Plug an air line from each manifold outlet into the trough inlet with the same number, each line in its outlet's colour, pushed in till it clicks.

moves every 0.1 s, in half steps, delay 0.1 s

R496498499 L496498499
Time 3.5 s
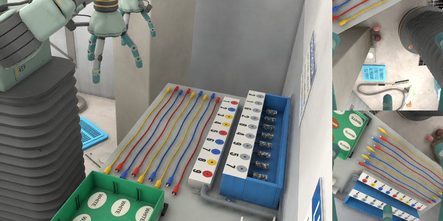C531 R465595464500600500525500597142t500418647i571541647m429541647e425558410 L473606561500600500474500403142t500582647i571459647m429459647e457567626

R496494499 L496494499
R496484499e506486507 L496482499e503488499
R496468499e507470505 L496466499e503472499
R496450499e507454505 L497450497e503454499
R496438499e505442509 L497438497e501444498
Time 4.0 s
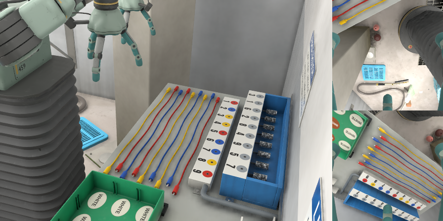C531 R465591464500600500525500597142t500418647i571541647m429541647e425554410 L473603561500600500474500403142t500582647i571459647m429459647e457563626

R496434499e503440510 L496434499e501442496
R496438499e503442508 L496436499e501444496
R496444499e506446507 L496442499e503448499
R496446499e507448505 L497444497e503448499
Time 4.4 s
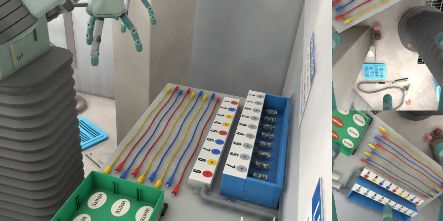C531 R465580464500600500525500597142t500418647i571541647m429541647e425543410 L473592561500600500474500403142t500582647i571459647m429459647e457552625

R496446499e507448505 L497444497e503448499
R496446499e506448507 L497444497e503448499
R496448499e507450505 L496448499e503450499
R496448499e507450505 L496448499e503450499
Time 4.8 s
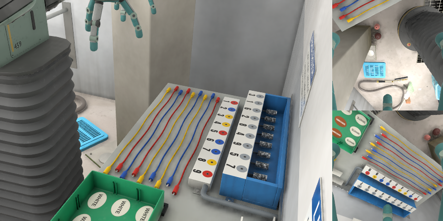C531 R465571464500600500525500597142t500418647i571541647m429541647e425534410 L473582561500600500474500403142t500582647i571459647m429459647e457543625

R496452499e507452503 L496452499e504454501
R496462499e509462504 L496462499e504462501
hold
hold
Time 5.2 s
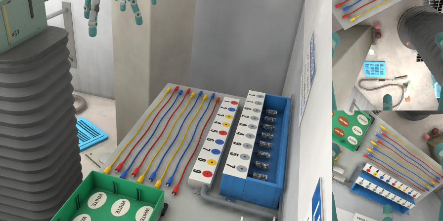C531 R465564464500600500525500597142t500418647i571541647m429541647e425527410 L473575561500600500474500403142t500582647i571459647m429459647e457535626

hold
hold
hold
hold
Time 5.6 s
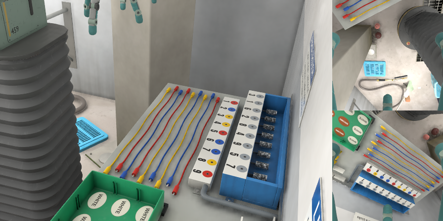C531 R465564464500600500525500597142t500418647i571541647m429541647e425527410 L473575561500600500474500403142t500582647i571459647m429459647e457536626

R482518491499486502500t500504500i497498500m503498500 Lt500496500i496502500m504502500
R468546483499468508500t500512500i490494500m510494500 Lt500488500i489506500m511506500
R453588473496442516500i490494500m510494500 Lt500488500i490506500m510506500
R444620467496424522500t500510499i491495499m509495499 Lt500490500i491506500m509506500
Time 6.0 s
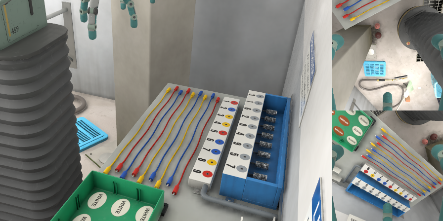C531 R461570462496600499510502599127t500428647i562536647m438536647e425531406 L473575561500600500474500403127t500572647i562464647m438464647e457536626

R439642463494412526500t500506500i491495500m509495500 Lt500494500i491506500m509506500
R439650463495408528500t500505500i490495500m510495500 Lt500495500i490506500m510506500
R441652464493408528500t500505500i490494500m510494500 Lt500495500i490505500m510505500
R441652464493406528500t500506500i490494500m510494500 Lt500494500i490505500m510505500
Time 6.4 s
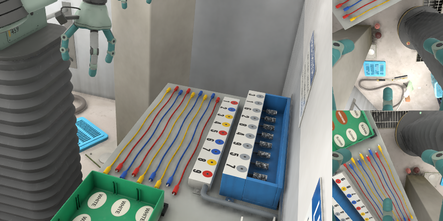C531 R451596456483598489457502590106t500436647i551530647m449530647e425542401 L473575561500600500474500403105t500564647i551471647m449471647e457536626

R441652464494406526500t500508500i490494500m510494500 Lt500493500i490505500m510505500
R439650463495406528500t500508500i490494500m510494500 Lt500492500i490506500m510506500
R438650465493408528500t500509500i490494500m510494500 Lt500491500i490506500m510506500
R438650465493408528500t500509500i490494500m510494500 Lt500491500i490506500m510506500
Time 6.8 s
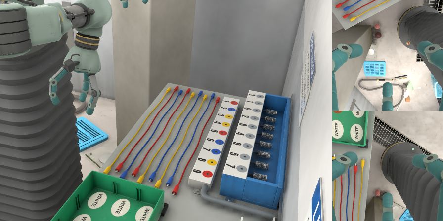C531 R441622449477594475416494554081t500445647i539523647m461523647e427553400 L473575561500600500474500403081t500555647i539477647m461477647e457536626

R440652466494408526500t500509500i489494500m511494500 Lt500491500i489506500m511506500
R442648467494410526500t500510500i489494500m511494500 Lt500490500i489506500m511506500
R450626470496422522500t500512500i489494500m511494500 Lt500488500i489507500m511507500
R460596476498440516500t500512500i489494500m511494500 Lt500488500i489507500m511507500
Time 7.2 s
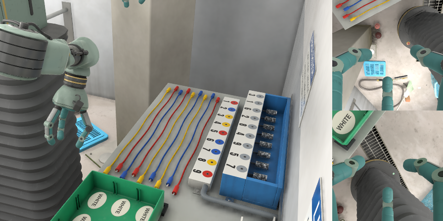C531 R432648443480589460402480504054t500458647i527516647m473516647e432565404 L473575561500600500474500403054t500542647i527484647m473484647e457536626

R475554486498464510500t500512500i490494500m510494500 Lt500487500i490506500m510506500
R486524492t500513500i495497500m505497500 Lt500487499i494503499m506503499
R494504498t500513500i496498500m504498500 Lt500487499i497502499
Rt500505498i493496497m507496497 Lt500495498i492504497m508504497
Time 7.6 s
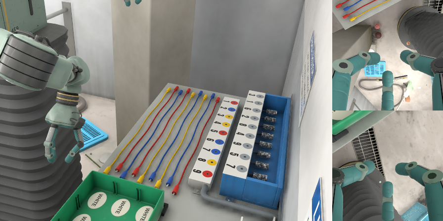C531 R429655441483588456404476489030t500474647i519511647m481511647e433568406 L473575561500600500474500403029t500526646i518490646m482490646e457536626

Rt500517491i476486485m524486485 Lt500483492i475514485m525514485
Rt500503499i496498498m504498498 Lt500497500i499501500m501501500
Rt500514495i487492492m513492492 Lt500486495i487508492m513508492
R496498499t500493505i511507506m489507506 L495496496t500506505i511492506m489493506
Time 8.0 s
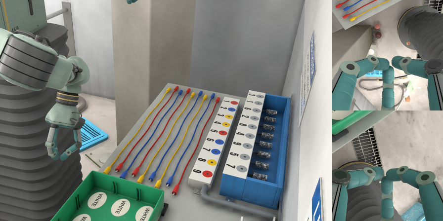C531 R429655442483588456404476489005t500484643i507504641m493504641e433568406 L473575561500600500474500403006t500516643i508496642m492496642e457536626

Rt500496503 L493494495t500504503
R494496498t500493504 Lt500507504
Li505497502
R497498497
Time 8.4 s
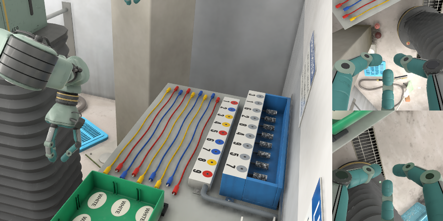C531 R429655441483588456404476489022t500480646i517509646m483509646e433568406 L472574561500600500474500403023t500520646i517490647m483491647e457535626

Lm499499500
hold
L496500499
L499504497503496499500
L503516499504490500500
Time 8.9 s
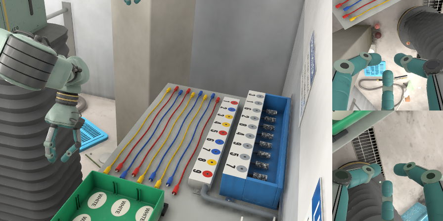C531 R429655441483588456404476489023t500480646i517509646m483509646e433568406 L472574561500600500474500403024t500520647i517490647m483490647e457535626

L507532498509484499500
L513550501511476500500
L517566500516466498500e521520485
L520582504519458497500e524524484
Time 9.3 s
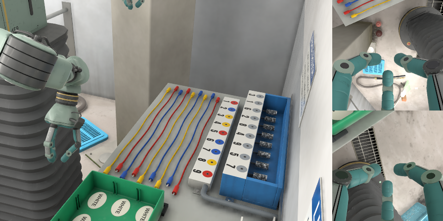C531 R429655441483588456404476489023t500480646i517509646m483509646e433568406 L474581561500600505485505401024t500520647i517490647m482490647e459538624

L519596507522454494500e526526478
L515610510523450492500e529536475
L509620514524450488500e529542475
L504626517525448486500e532550474
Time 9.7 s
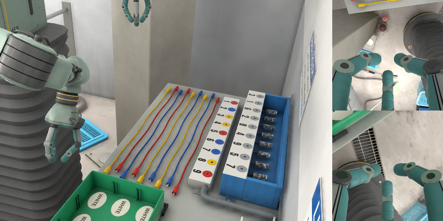C531 R429655441483588456404476489023t500480646i517509646m483509646e433568406 L478598563500598518513518402024t500520647i517490647m482490647e464543620

L496628520524448484500e530554473
L487628523523450481500e529556470
L479628526521454478500e525558473
L472622528520458478500e523558475
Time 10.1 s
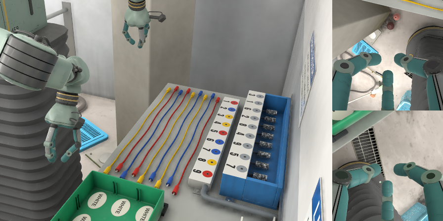C531 R429655441483588456404476489023t500480646i517509646m483509646e433568406 L478620567501595532543528414024t500520647i517490647m482490647e469552616

L466614527517460479500e520558478
L460604525512464479500e517554474
L458594524510468480500e513550477
L458582520507474481500e512544481
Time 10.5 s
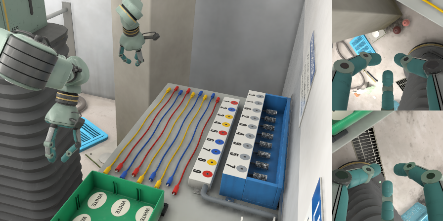C531 R429655441483588456404476489023t500480646i517509646m483509646e433568406 L473640572504591542565530430024t500520647i517490647m482490647e472561612

L460570519506478485500e507544488
L464554516503482488500e503536493
L470540512501486492500e501526496
L477526508500490494500
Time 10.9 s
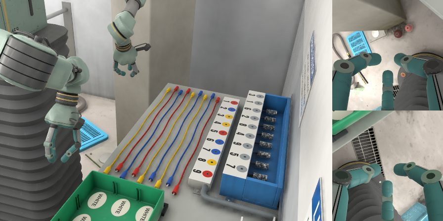C531 R429655441483588456404476489023t500480646i517509646m483509646e433568406 L467652576506589546576525440024t500520647i517490647m482490647e473568610

L486516503
hold
hold
hold
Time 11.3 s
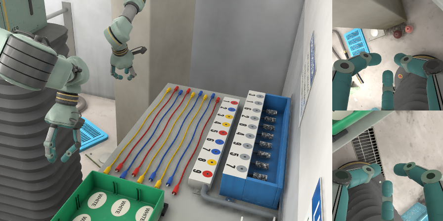C531 R429655441483588456404476489023t500480646i517509646m483509646e433568406 L465655577507589546578524443024t500520647i517490647m482490647e473569609

hold
hold
L498496499
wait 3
L498498499 B502501500
B508506498
B517514495
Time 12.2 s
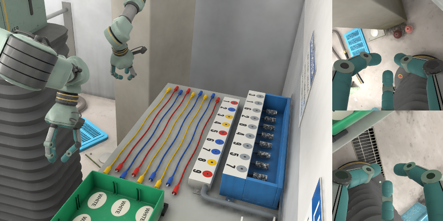C531 R429655441483588456404476489023t500480646i517509646m483509646e434568406 L465655577507589546578524443024t500520647i517490647m482490647e474569610

B527522492
B536529490
B544534489
B548537488
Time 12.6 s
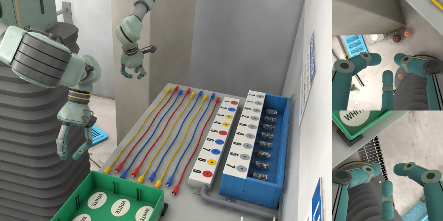C531 R441655446482588456403476492023t500480646i517509646m483509646e447568412 L481655581508589546577524441024t500520647i517490647m482490647e493569614

B550538487
B550538487
B548537487
B543534488
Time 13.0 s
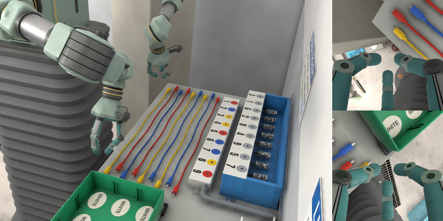C531 R463655453480588457403476495023t500480646i517509646m483509646e467568419 L507655586509589545575524438024t500520647i517490647m482490647e520569619

B537530490
B530524492
B521516495
B510508497
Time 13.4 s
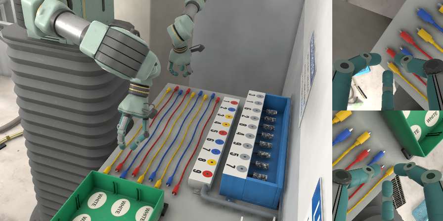C531 R479655458479588457403476498023t500480646i517509646m483509646e480568423 L526656590510589545573524436024t500520647i517490647m482490647e538569622

hold
hold
hold
hold
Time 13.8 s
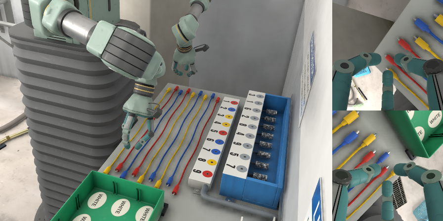C531 R478655458479588458403476498023t500480646i517509646m483509646e480568423 L526655590511588545573524436024t500520647i517490647m482490647e538569622

hold
hold
hold
hold
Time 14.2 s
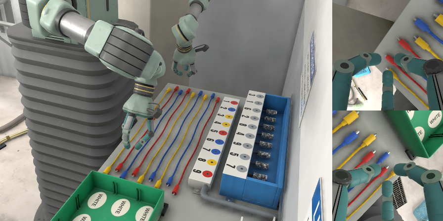C531 R480655458479588458403476498023t500480646i517509646m483509646e480568423 L528656590511589545573524436024t500520647i517490647m482490647e538569622

hold
hold
hold
hold
